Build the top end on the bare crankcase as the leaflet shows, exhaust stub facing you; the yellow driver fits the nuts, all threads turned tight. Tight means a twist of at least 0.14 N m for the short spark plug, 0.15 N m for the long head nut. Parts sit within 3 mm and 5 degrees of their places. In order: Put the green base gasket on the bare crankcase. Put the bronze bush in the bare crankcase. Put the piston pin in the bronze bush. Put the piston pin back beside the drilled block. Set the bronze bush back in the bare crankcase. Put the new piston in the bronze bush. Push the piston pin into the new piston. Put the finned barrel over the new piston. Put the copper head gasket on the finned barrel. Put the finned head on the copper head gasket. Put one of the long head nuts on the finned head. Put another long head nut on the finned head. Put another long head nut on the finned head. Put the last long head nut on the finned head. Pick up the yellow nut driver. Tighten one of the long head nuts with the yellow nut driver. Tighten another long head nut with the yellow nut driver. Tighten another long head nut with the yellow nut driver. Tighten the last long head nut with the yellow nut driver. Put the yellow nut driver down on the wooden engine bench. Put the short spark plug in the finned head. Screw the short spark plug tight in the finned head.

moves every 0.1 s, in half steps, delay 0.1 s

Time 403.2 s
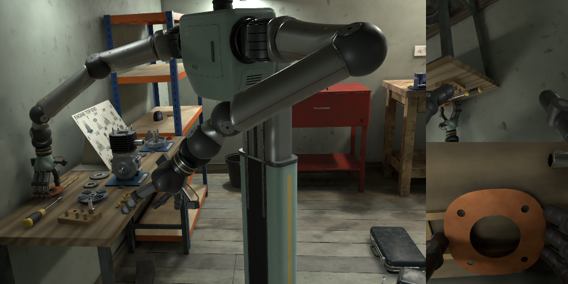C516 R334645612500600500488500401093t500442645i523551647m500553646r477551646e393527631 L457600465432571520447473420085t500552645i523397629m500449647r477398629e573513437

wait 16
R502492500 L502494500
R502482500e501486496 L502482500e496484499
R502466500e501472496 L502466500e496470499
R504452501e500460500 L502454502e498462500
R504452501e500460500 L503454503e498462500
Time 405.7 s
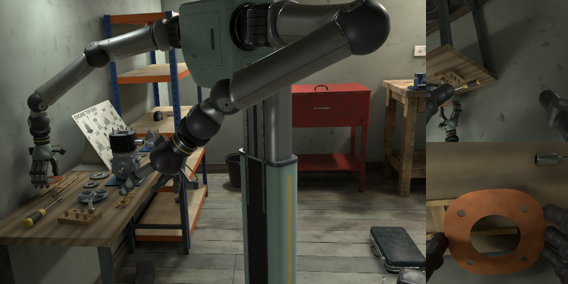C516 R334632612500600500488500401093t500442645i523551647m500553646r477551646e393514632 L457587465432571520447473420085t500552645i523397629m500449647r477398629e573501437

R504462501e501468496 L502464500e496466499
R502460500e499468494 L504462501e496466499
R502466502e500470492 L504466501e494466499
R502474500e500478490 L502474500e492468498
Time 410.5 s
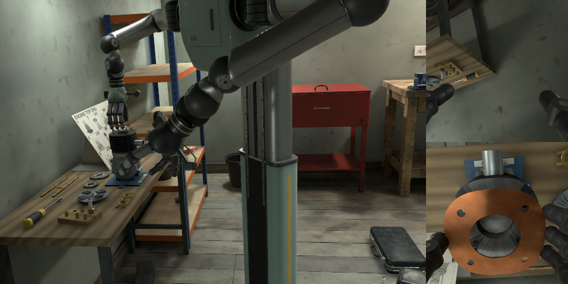C516 R404587644501600500489500401093t500442645i523551647m500553646r477551646e445487698 L457577465432571520447473420085t500552645i523397629m500449647r477398629e572490436

R500504498
R502504498
R504508501
R504512501
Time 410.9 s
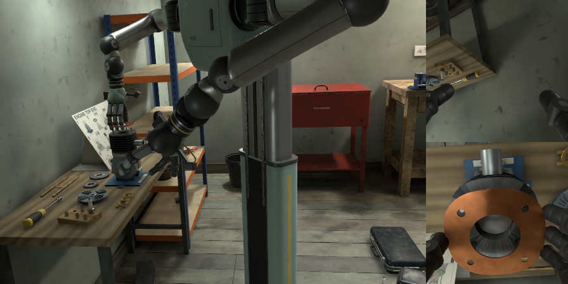C516 R404588644501600500489500401093t500442645i523551647m500553646r477551646e445487697 L457578465432571520447473420085t500552645i523397629m500449647r477398629e572490436

R502516500
R500516500
R502514500
R502510500
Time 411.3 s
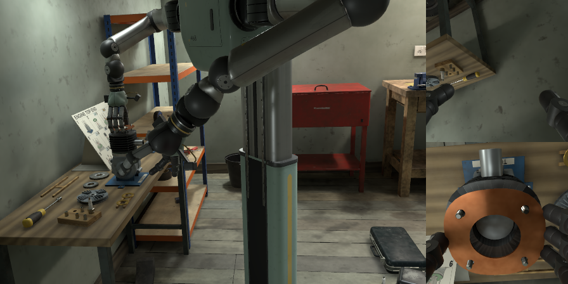C516 R404592644501600500489500401093t500442645i523551647m500553646r477551646e443487697 L457578465432571520447473420085t500552645i523397629m500449647r477398629e572490436

R502506500
hold
hold
hold
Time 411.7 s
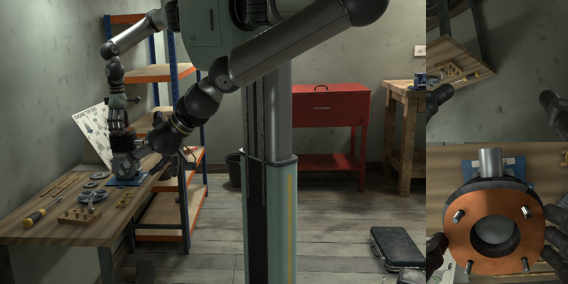C516 R404593644501600500489500401093t500442645i523551647m500553646r477551646e443487697 L457578465432571520447473420085t500552645i523397629m500449647r477398629e572490436

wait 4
Rt500505500i500498500m500496501r500497500
R502498498t500501500i500500501m500500501r500500501
Rt500499500i500501500m500501500r500501500
R502498500i500501500r500501500
Rt500499500m500501499
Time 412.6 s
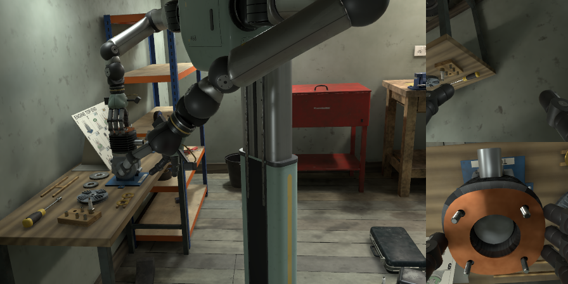C516 R404593644501600500489500401096t500441645i523552647m500555646r477552647e442487697 L457578465432571520447473420085t500552645i523397629m500449647r477398629e572490436

Rt500499500i500502500r500502500
Rt500496500i500506500m500505500r500507500
Rt500494500i500509500m500508501r500510500
Rt500491500i500511500m500510501r500511500
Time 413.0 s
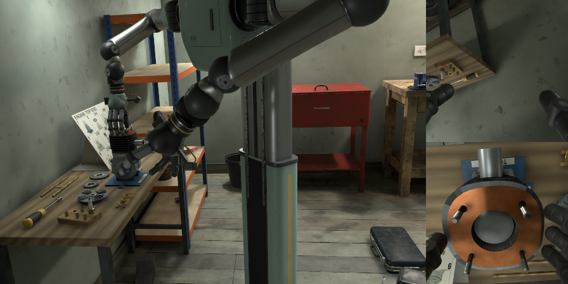C516 R404593644501600500489500401101t500439645i523556647m500557646r477556647e442487697 L457578465432571520447473420085t500552645i523397629m500449647r477398629e572490436

Ri500509500m500508501r500509500
Rm500504500
hold
hold
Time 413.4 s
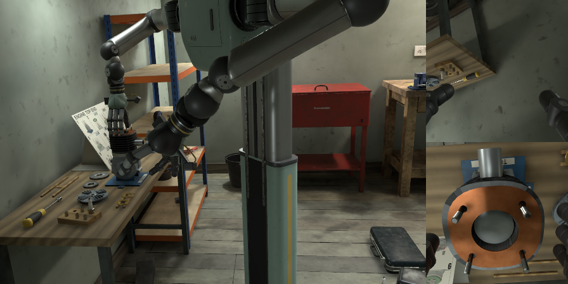C516 R404593644501600500489500401118t500431645i523566647m500567647r477567647e442487697 L457578465432571520447473420085t500552645i523397629m500449647r477398629e572490436

hold
hold
hold
R502488500
R502470500t500501500
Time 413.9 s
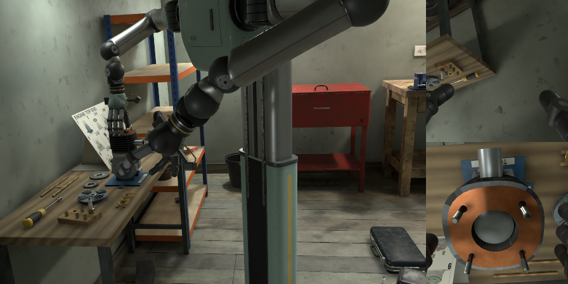C516 R404592644501600500489500401118t500431645i523567647m500567647r477567647e443487697 L457578465432571520447473420085t500552645i523397629m500449647r477398629e572490436

R504466501
hold
R502496500
hold
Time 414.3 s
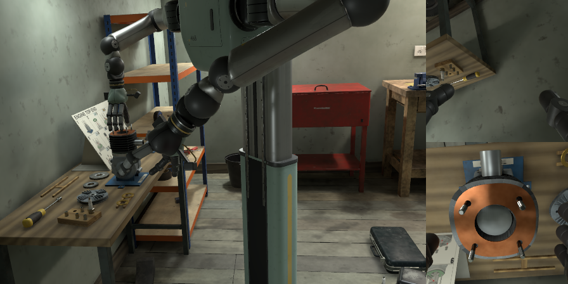C516 R404588644501600500489500401117t500432645i523567647m500567647r477567647e444486697 L458577465432571520447473420085t500552645i523397629m500449647r477398629e572490436

hold
hold
R503476503498500502500
R506458510495500505500
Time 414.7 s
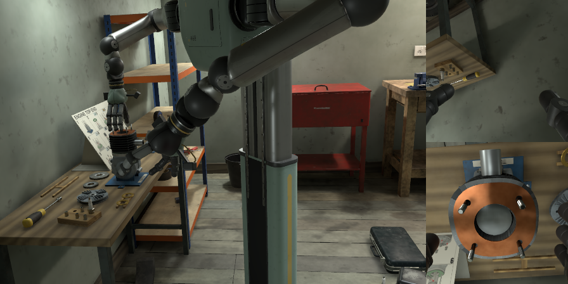C516 R404586644500600499489499401117t500432645i523567647m500567647r477567647e446486698 L457578465432571520447473420085t500552645i523397629m500449647r477398629e572490436

R515460542494500507500e576482525
R523472579492500508500e611478527
R527486598492500510500
R527498600492500510500
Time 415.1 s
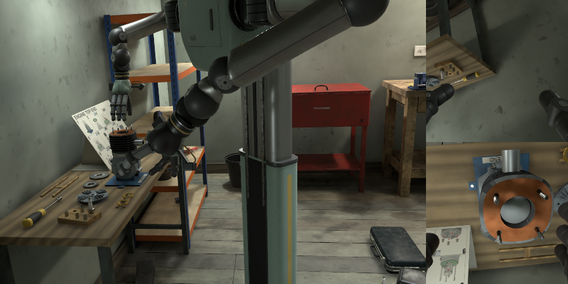C516 R408580658494600494489493401117t500432645i523567647m500567647r477567647e468482703 L458578465432571520447473420085t500552645i523397629m500449647r477398629e572490436

R525510598492500508500
R524522595492500508500e586498499
R521536589493502511500e571510495 Le500502500
R522550585493502511500e555516494
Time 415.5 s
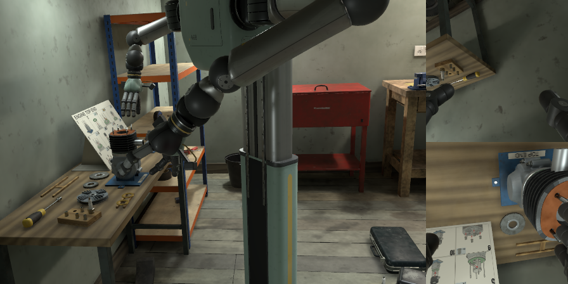C516 R412584679488598488489486402117t500432645i523567647m500567647r477567647e486481703 L457577465432571520447473420085t500552645i523397629m500449647r477398629e572490436

R523560581494500509500e536522496
R520562574494500509500e515514497
R516554559494500507500e498498502
R511536541497500505500
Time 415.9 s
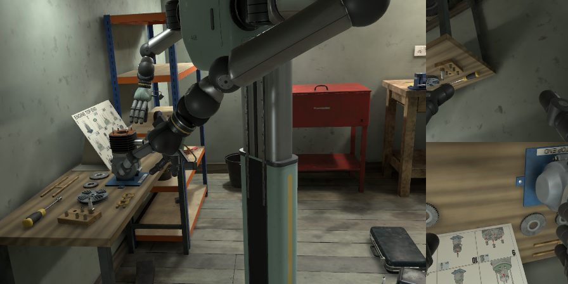C516 R417597695482597483490481402117t500432645i523567647m500567647r477567647e490484703 L458577465432571520447473420085t500552645i523397629m500449647r477398629e572490436

R508518520
hold
R502498498
hold
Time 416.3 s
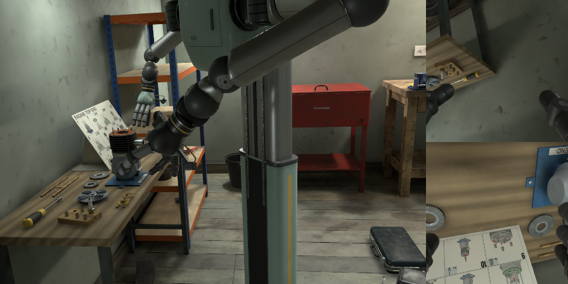C516 R417600698481597482490480402117t500432645i523567647m500567647r477567647e490484703 L457577465432571520447473420085t500552645i523397629m500449647r477398629e572490436

hold
B500500496
B500500489
B500501481
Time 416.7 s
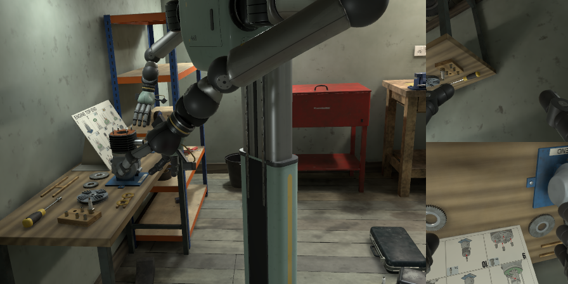C516 R419600699481597483489481403117t500432645i523567647m500567647r477567647e492484703 L456577466433571521446473420085t500552645i523397629m500449647r477398629e570490436

B500501473
B500502465
B500502458
B500502451
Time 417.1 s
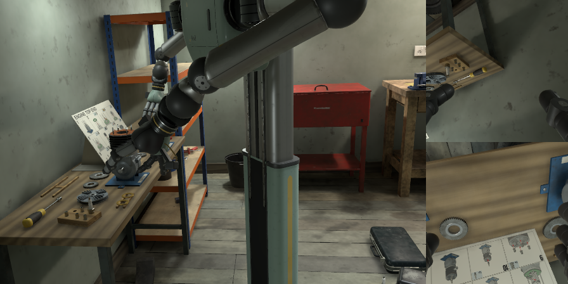C516 R432600709479597485479481404117t500432645i523567647m500567647r477567647e506484705 L445577473435571528438473426085t500552645i523397629m500449647r477398629e556490431

B500502445
B501503439
B501503434
B500503428
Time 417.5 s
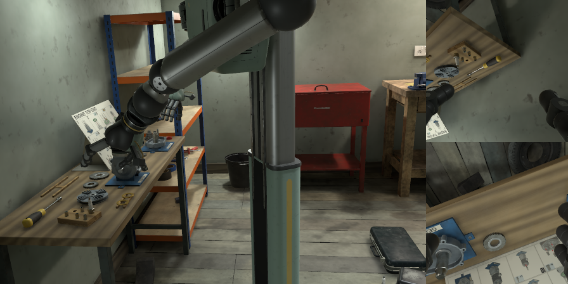C516 R458600722477597489462481410117t500432645i523567647m500567647r477567647e529484705 L428577487441571539426473439085t500552645i523397629m500449647r477398629e529490427

B500503424
B500503423
B501503420
B501503417
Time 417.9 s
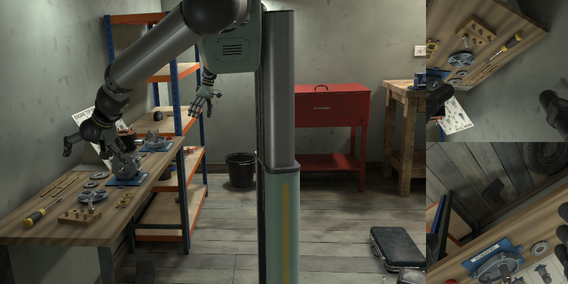C516 R495600732475597495442480421117t500432645i523567647m500567647r477567647e560484699 L410577511452571552414473458085t500552645i523397629m500449647r477398629e494490429

B500504418
B500504418
B500503417
B501503419
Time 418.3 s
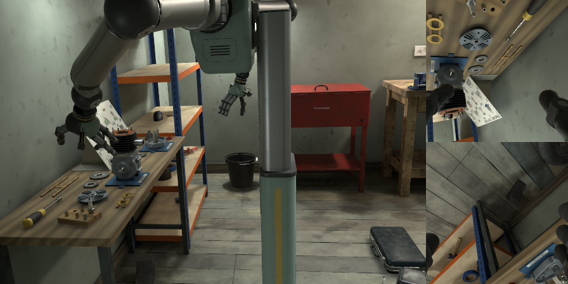C516 R535600733474597501424481438117t500432645i523567647m500567647r477567647e590484685 L398577540467571562406473481085t500552645i523397629m500449647r477398629e459490439

B500503422
B500503425
B500503428
B501503433
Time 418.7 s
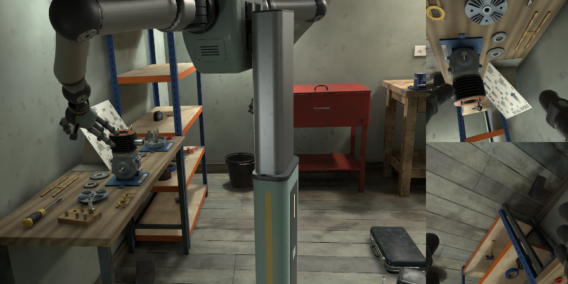C516 R571600725475597507412480457117t500432645i523567647m500567647r477567647e614484666 L394577569482571568404473503085t500552645i523397629m500449647r477398629e430490456

B501503438
B500502444
B500502450
B500502457
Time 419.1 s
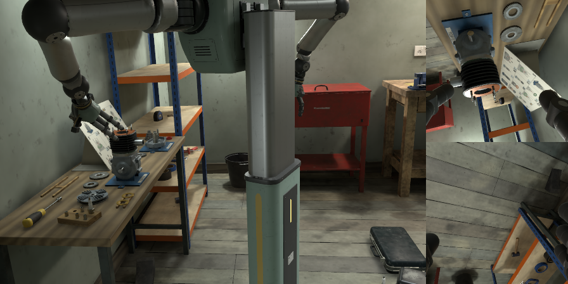C516 R596600714477597511406480473117t500432645i523567647m500567647r477567647e628484648 L395578590494571570406473519085t500552645i523397629m500449647r477398629e411490473

B500502464
B500501472
B500501480
B500500488
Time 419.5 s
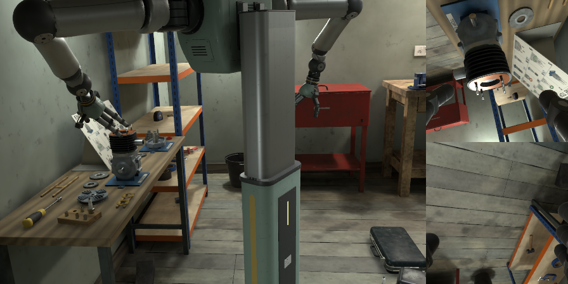C516 R608600706478597513404480481117t500432645i523567647m500567647r477567647e634484638 L397577601500571571408473528085t500552645i523397629m500449647r477398629e402490483

hold
hold
hold
hold
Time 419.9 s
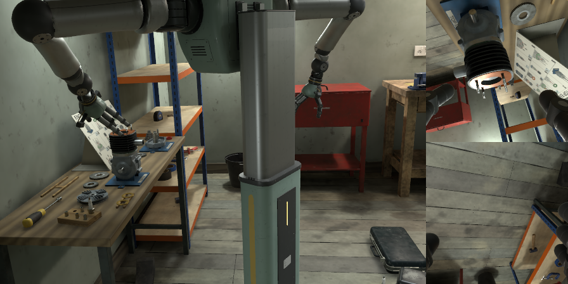C516 R610600706478597513404481482117t500432645i523567647m500567647r477567647e635484637 L397577603501571571408473528085t500552645i523397629m500449647r477398629e402490485

L497512495493506511500t500503500m500497500
L493528494485512523500t500507500m500494500
L489544493476516536500t500510500m500491500
L483558492469522546500t500512500m500489500
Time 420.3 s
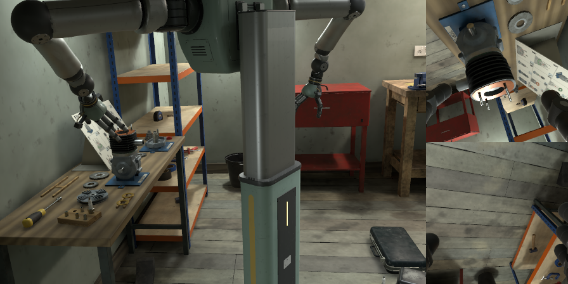C516 R609600706478597513404481482117t500432645i523567647m500567647r477567647e635484637 L395583601494578563416462539095t500557645i523397629m500444647r477398629e399491489

L484564490466524550500t500512499m500489499
L484564490466524550500t500512499m500489499
L484564488463526547500t500509500m500489499
L484566488461526547500t500505501
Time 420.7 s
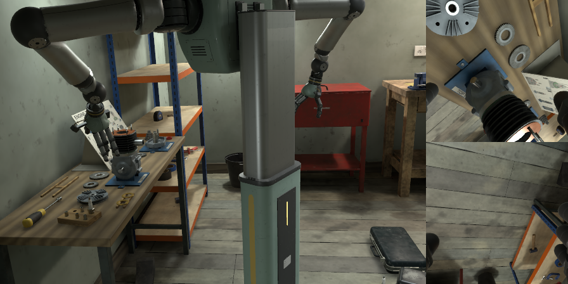C516 R609600706478597513404481482117t500432645i523567647m500567647r477567647e635484637 L391598599474586544443449565123t500570645i523397629m500430646r477398629e391495503

L486566491458526542500t500504500
L486568489454526539500t500503500
L484566490451526536500
L484566488449524534500
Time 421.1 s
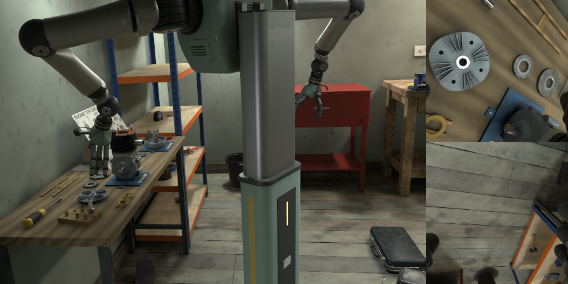C516 R609600706478597513404481482117t500432645i523567647m500567647r477567647e635484637 L387613596455587522474463589126t500575645i523397629m500426646r477398629e386502527

L484566490448524531500
L486564489448524529500
L490552490457518525500
L492538490471512518500
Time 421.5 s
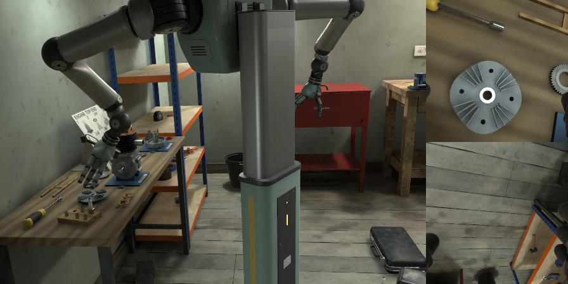C516 R609600706478597513404481482117t500432645i523567647m500567647r477567647e635484637 L383626594439579502496494600126t500575645i523397629m500426646r477398629e391515551

L495520493486506509500
hold
hold
hold
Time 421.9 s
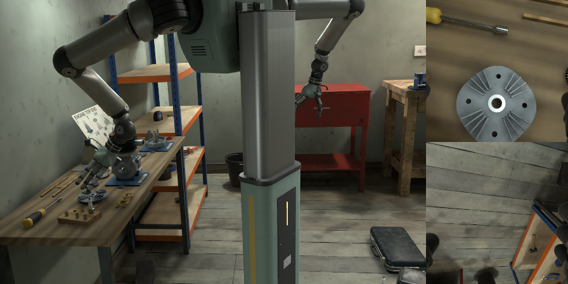C516 R610600706478597513404481482117t500432645i523567647m500567647r477567647e635484637 L383629594436577499499500600126t500575645i523397629m500426646r477398629e393518555

hold
hold
hold
L499500496
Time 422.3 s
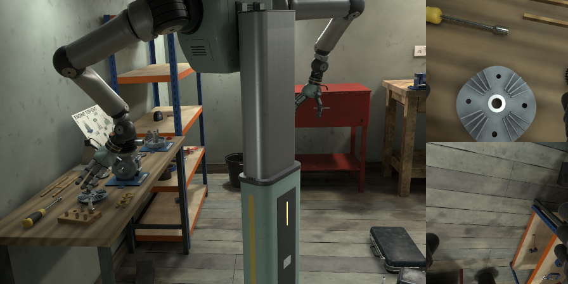C516 R610600706478597513404481482117t500432645i523567647m500567647r477567647e635484637 L383629594436577499499500600126t500575645i523397629m500426646r477398629e393518555

hold
hold
hold
L502512498
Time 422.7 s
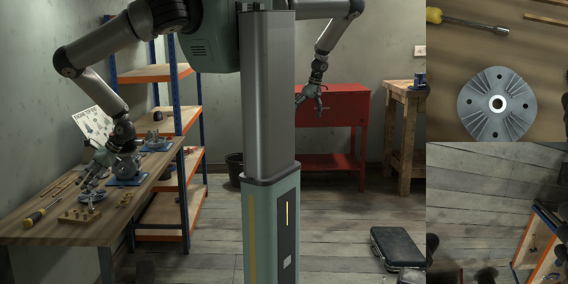C516 R609600706478597513404481482117t500432645i523567647m500567647r477567647e635484637 L382629594436577499499500600126t500575645i523397629m500426646r477398629e393518555

L504528499
L506546499500502500500
L504554499e519534508
L502552498e517536498
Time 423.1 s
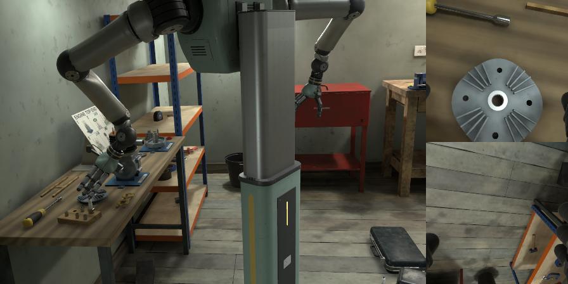C516 R610600706478597513404481482117t500432645i523567647m500567647r477567647e635484637 L383638594436577499500501600126t500575645i523397629m500426646r477398629e395523557

L502544498e515530497
L500534498e513518507
L501524496e508510510
L500512498e505506505
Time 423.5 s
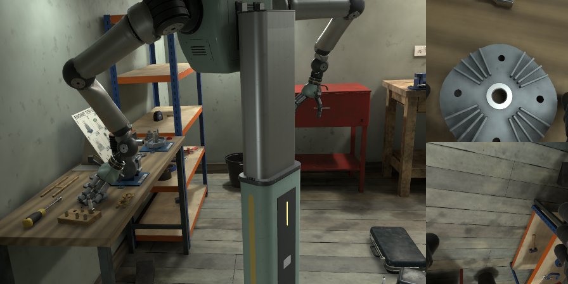C516 R610600706478597513404481482117t500432645i523567647m500567647r477567647e635484637 L383646594436577499500501600126t500575645i523397629m500426646r477398629e398528558

hold
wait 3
Lt500498500m500503501
Lt500495500m500506500
hold
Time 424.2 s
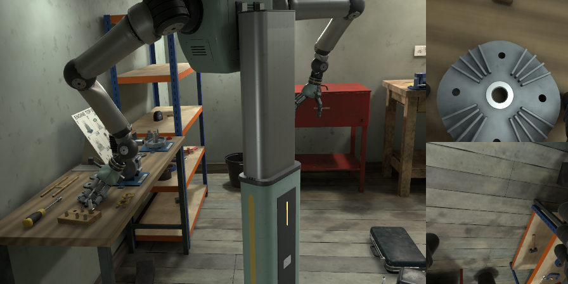C516 R609600706478597513404481482117t500432645i523567647m500567647r477567647e635484637 L383647594436577499500501600126t500574645i523397629m500427647r477398629e398528558

Lt500496500m500504500
Lt500496500m500505500
Lm500505500
Lt500502500m500505500
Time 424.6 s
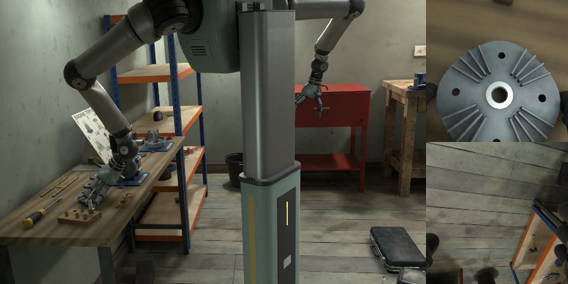C516 R609600706478597513404481482117t500432645i523567647m500567647r477567647e635484637 L383647594436577499500501600115t500569645i523397629m500436647r477398629e398528558

Lm500505500
Lt500495501i500501501m500507501r500501501
Lt500485503i500505504m500521503r500505504
Lt500476503i500506505m500535501r500506505
Lt500476503i500506505m500538500r500506505
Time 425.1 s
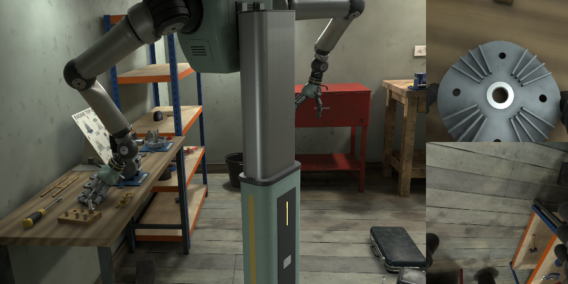C516 R609600706478597513404481482117t500432645i523567647m500567647r477567647e635484637 L383647594436577499500501600111t500568646i523400631m500439647r477400631e398528558

Lt500475502i500506505m500539499r500506505
Li500506505r500506505
Li500507505m500540499r500507505
Lt500476503i500507504
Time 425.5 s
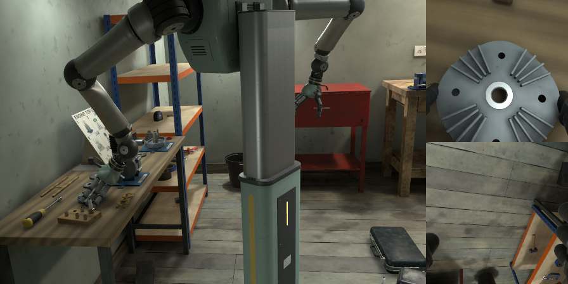C516 R609600706478597513404481482117t500432645i523567647m500567647r477567647e635484637 L383647594436577499500501600110t500567645i523407637m500439647r477404635e398528558

hold
Li500505503m500539499r500507504
L500494500i500507504
L500484500
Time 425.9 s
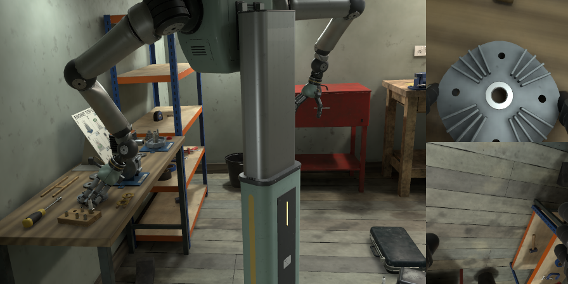C516 R609600706478597513404481482117t500432645i523567647m500567647r477567647e635484637 L384646594436577499500502600110t500567645i523415642m500439647r477408637e398528558

L500466498r500507504
L500450498i500503501r500507504
L500434498r500507504
L502424498500502500500
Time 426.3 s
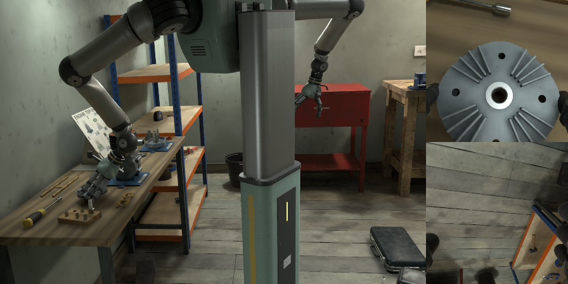C516 R609600706478597513404481482117t500432645i523567647m500567647r477567647e635484637 L384637594436577499500501600110t500567645i523421644m500439647r477416642e395523554

L505414507500512500500i500502501r500506503
L509410516498524500500
L511406525498530500500
L514404528500534500500
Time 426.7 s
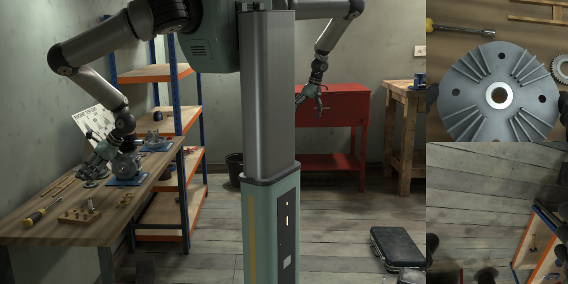C516 R609600706478597513404481482117t500432645i523567647m500567647r477567647e635484637 L385618598437577509515501599110t500567645i523422645m500439647r477421645e389512549

L514404530500536498500
L512406527498536498500
L514404530498536498500
L516408530500538498500e490422461
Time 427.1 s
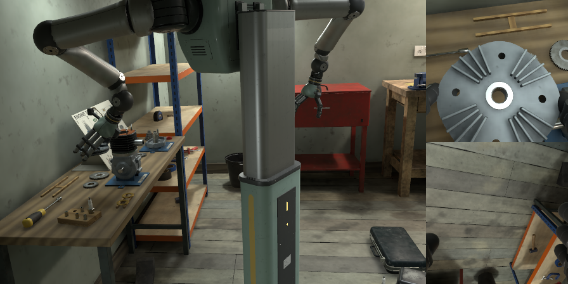C516 R609600706478597513404481482117t500432645i523567647m500567647r477567647e635484637 L388597605443579525541502591110t500567645i523423645m500439647r477422645e385496542

L518412541500540498500e495430460
L524424548500540500500e498446471
L530446566502540502500e499468496
L535474573503540503500e501488515
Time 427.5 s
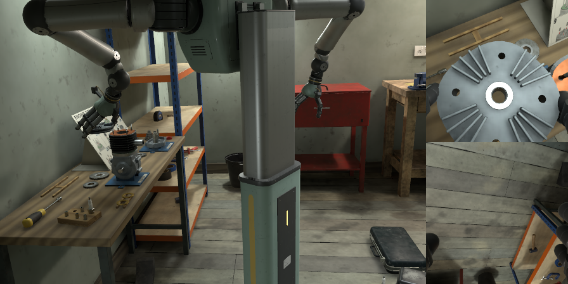C516 R609600706478597513404480482117t500432645i523567647m500567647r477567647e635484637 L394582617453578541567502574110t500567645i523423645m500439647r477422645e384484537

L530490566503532503500e500498518
L522496548503522503500e498500518
L513494525e502502511
Le500506502
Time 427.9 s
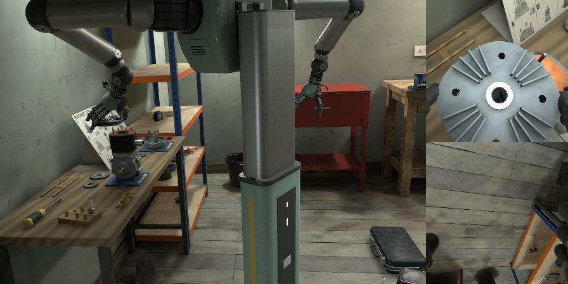C516 R609600706478597513404481482117t500432645i523567647m500567647r477567647e635484637 L398581629459577549579502562110t500567645i523423645m500439647r477422645e385484541

hold
hold
hold
hold
